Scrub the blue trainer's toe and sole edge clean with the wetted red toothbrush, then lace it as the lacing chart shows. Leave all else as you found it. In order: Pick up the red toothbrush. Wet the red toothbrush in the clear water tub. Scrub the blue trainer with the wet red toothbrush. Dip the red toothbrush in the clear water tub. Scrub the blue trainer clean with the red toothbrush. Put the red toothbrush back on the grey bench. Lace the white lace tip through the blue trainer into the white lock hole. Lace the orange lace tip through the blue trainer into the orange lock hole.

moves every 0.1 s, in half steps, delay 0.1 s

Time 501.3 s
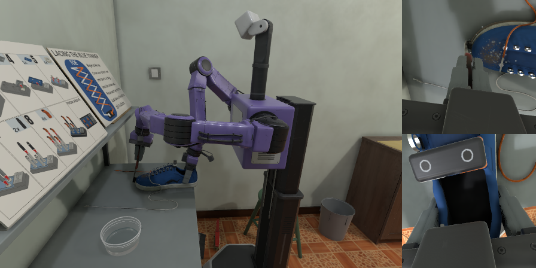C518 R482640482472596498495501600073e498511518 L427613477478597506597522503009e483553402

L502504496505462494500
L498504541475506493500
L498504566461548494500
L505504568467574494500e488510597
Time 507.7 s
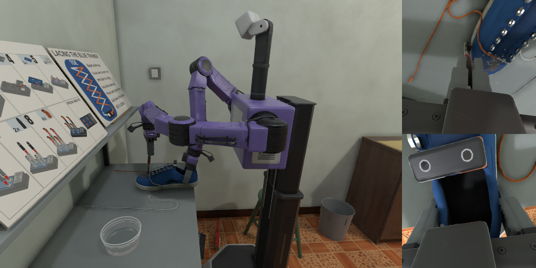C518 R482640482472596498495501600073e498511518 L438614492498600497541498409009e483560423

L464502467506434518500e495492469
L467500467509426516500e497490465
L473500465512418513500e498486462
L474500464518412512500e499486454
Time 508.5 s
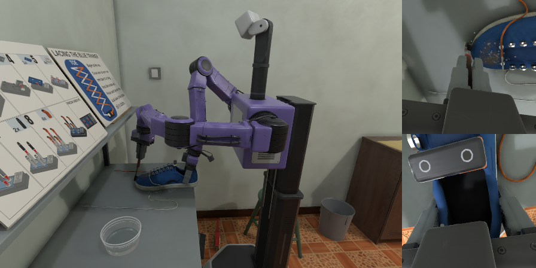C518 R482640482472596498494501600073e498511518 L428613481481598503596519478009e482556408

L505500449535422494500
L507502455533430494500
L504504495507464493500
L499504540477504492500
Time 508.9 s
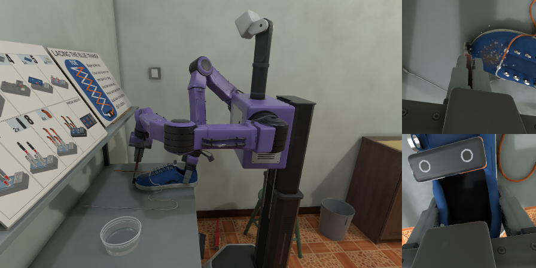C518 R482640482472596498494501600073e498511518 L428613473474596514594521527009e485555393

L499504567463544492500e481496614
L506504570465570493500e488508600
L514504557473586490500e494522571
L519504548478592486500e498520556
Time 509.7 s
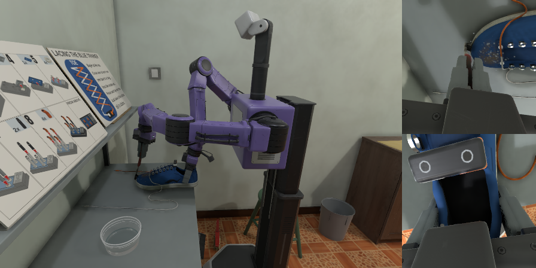C518 R482640482473596499498501600073e498511518 L430613486482598498590516460009e482556415

L542504531493562473500
L544502523496556471500
L547500518501552470500e501518522
L550500511498554467500e504522519
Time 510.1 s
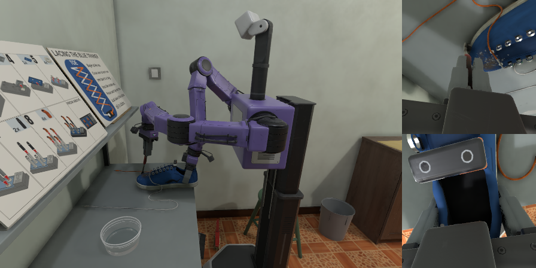C518 R482640482473596499497501600073e498511518 L435613492491600499569506428009e483558420

L548502505498576470500e503524518
L543502499497596472500e502520523
L531502495496580478500e502514523
L516502496495546486500
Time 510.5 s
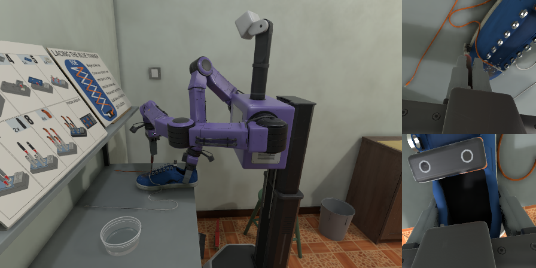C518 R482640482472596498496501600073e498511518 L443613494505600500535498406009e483562422

hold
hold
hold
L493502497493492497500
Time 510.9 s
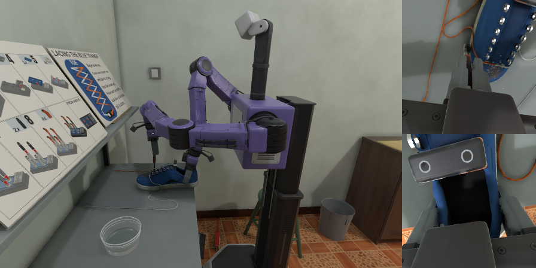C518 R482640482473596498496501600073e498511518 L445613493509600499515497401009e483563422

L483502497494484502500
L471502494491472509500
L457504489491462519500
L451504483490454524500
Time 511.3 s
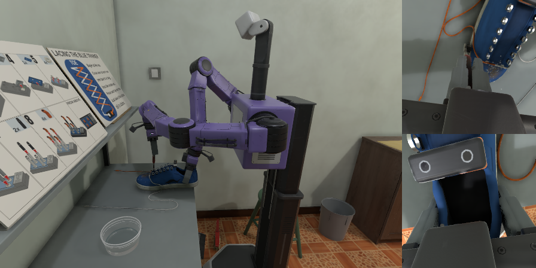C518 R482640482472596498496501600073e498511518 L443613494508600498523497403009e483562424

L452504481493448525500e498490497
L455504475496444522500
L461504474502440520500
L466502470506434518500
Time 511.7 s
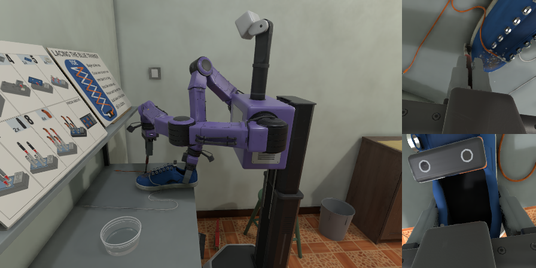C518 R482640482472596498495501600073e498511518 L436613491496600497550499413009e483560422

L469500468510426515500e495488459
L473498465515418511500e497490455
L474500464519412509500e499490451
L478500459520408508500e502488444
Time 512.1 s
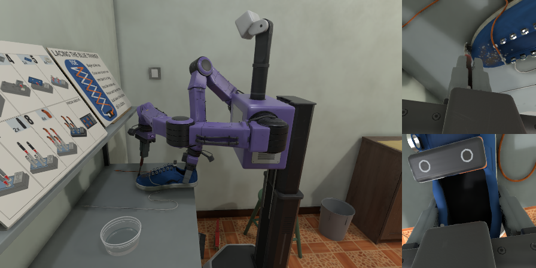C518 R482640482472596498495501600073e498511518 L431613486487599501580511441009e482558415

L485500454522406504500e502486444
L492500451528412502500e504494430
L501500450532418497500
L505502449536424496500
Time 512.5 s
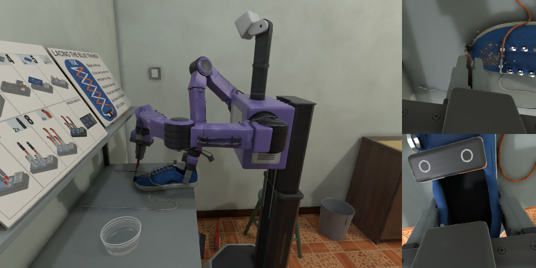C518 R482640482472596498495501600073e498511518 L428613479479598507597521493009e483557404

L507502455533432491500
L502504496507464493500e500492503
L498504541477502492500
L501506566463542492500
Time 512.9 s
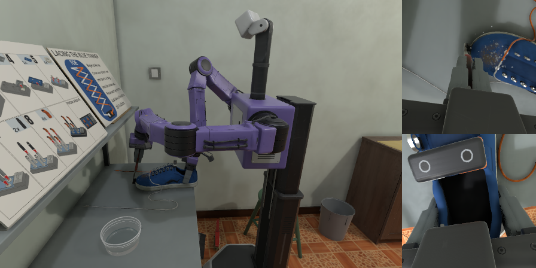C518 R482640482472596498495501600073e498511518 L428613472474595516592520534009e485556392

L506504570467568494500e487506595
L514504557473586490500e494518571
L521504549478592486500e498522558
L526504543480590482500e500520552
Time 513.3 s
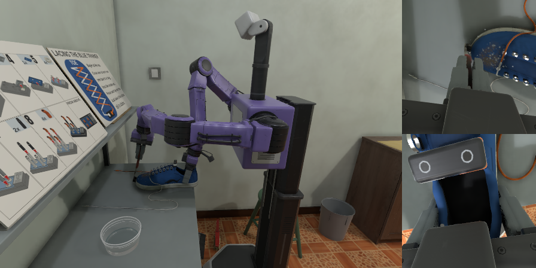C518 R482640482473596499498501600073e498511518 L427613481478597502597522500009e482555409

L530504542483584480500e501520549
L535504539486576478500
L537504535489570474500
L541502530492562471500
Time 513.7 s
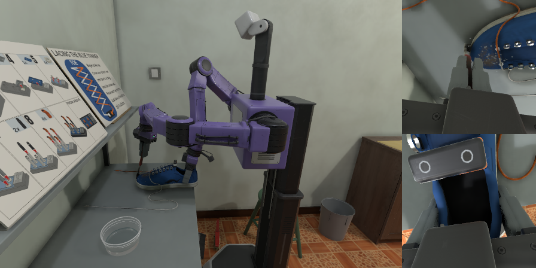C518 R482640482473596499498501600073e498511518 L431613488484599500586513451009e482558416

L545502525495556469500
L547500518499552468500
L550500511501552470500e501516519
L545500505499558471500e502520520
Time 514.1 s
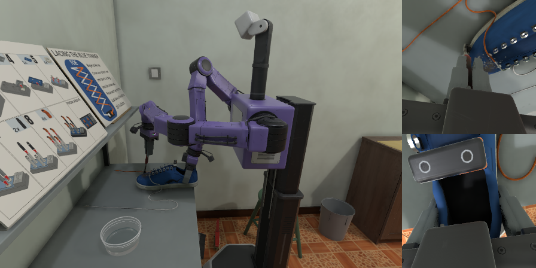C518 R482640482473596498497501600073e498511518 L437613493496600501565503424009e483559420

L538502502497566475500e505520521
L533504498495572479500e505514524
L526504496496570484500e504510522
L504504495494540495500e503502518
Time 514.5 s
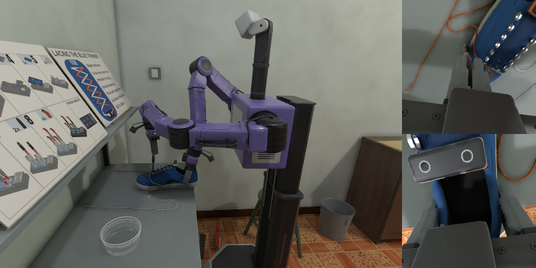C518 R482640482472596498496501600073e498511518 L444613494509600501534498406009e483562422

L481502494494506505500
L461504491491476514500
L452504488489460523500
L451504483490452524500e498488501
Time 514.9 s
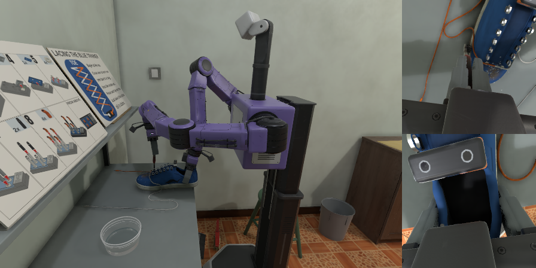C518 R482640482472596498496501600073e498511518 L443613494509600499522497402009e483563424

L454504481490448524500
L457504474496444522500
L461504474501440522500
L465502468506434518500e496490464
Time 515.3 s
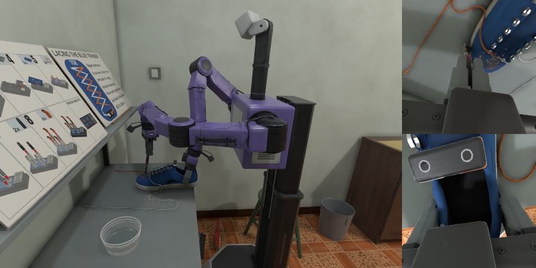C518 R482640482472596498495501600073e498511518 L436613491497600497550499413009e483561422

L467500467509426516500e498492462
L473500465514418512500e497492455
L477498465519412509500e498490452
L481500460522408506500e500486446
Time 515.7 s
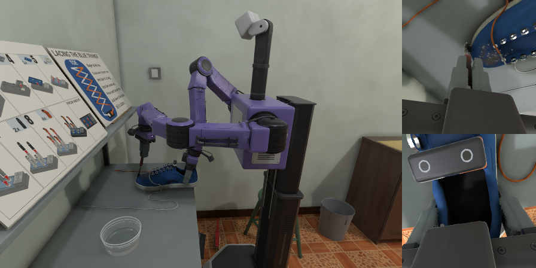C518 R482640482472596498495501600073e498511518 L431613486487599501580511441009e482559415

L485500454522406504500e502488444
L492500451527412500500
L498500450532418497500
L504502448537424493500e515498415
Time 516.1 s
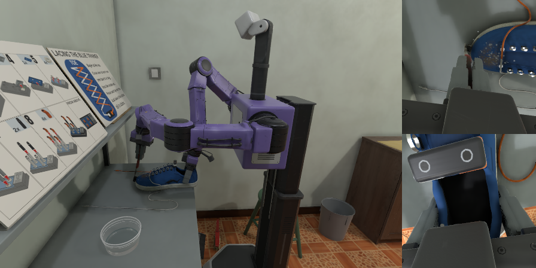C518 R482640482472596498495501600073e498511518 L428613479479598507597521493009e483558404

L507502455533432491500e516502430
L504504495506464491500e500494503
L499504540477502492500
L501504566463542492500
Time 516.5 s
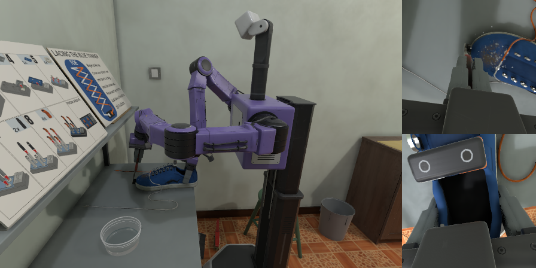C518 R482640482472596498495501600073e498511519 L427613472474595516592520534009e485557392

L506504570467570494500e487504595
L515504558474586491500e495516568
L521504549478592486500e498524558
L526504543480590482500
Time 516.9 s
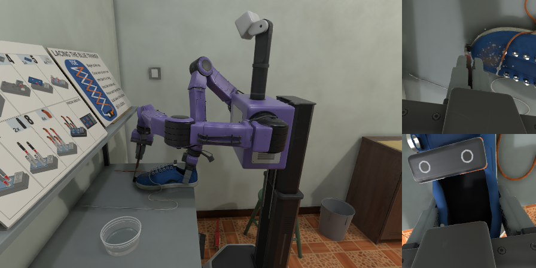C518 R482640482473596499498501600073e498511518 L427613482478597502597522499009e482556408

L530504542483584480500
L535504539486576478500
L537504535489568474500e503514552
L541502530492562471500e504514544
